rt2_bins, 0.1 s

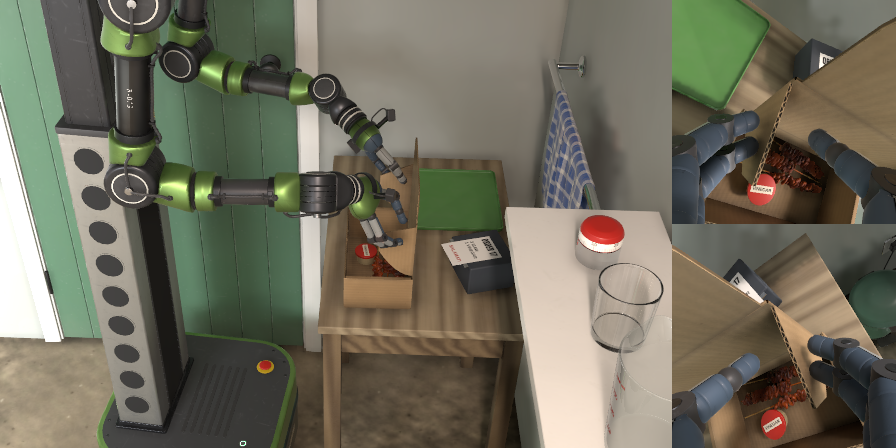R 510 -88 199, 59 17 -79, -20 -91 -35, 38, tips 0 -28 145, 12 27 146, -12 27 147. L 490 106 201, 62 -4 -78, 39 -85 35, 39, tips 0 28 146, 12 -28 146, -12 -27 147. Base. Camera 608 -1560 1357, -12 78 -61, 99 15 0

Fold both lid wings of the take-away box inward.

0 129 124 127 119 125 140 189 128 128 128 128 128 128 128 128 128 127 132 127 138 128 116 192 128 128 128 128 128 128 128 126 128 128 128 128
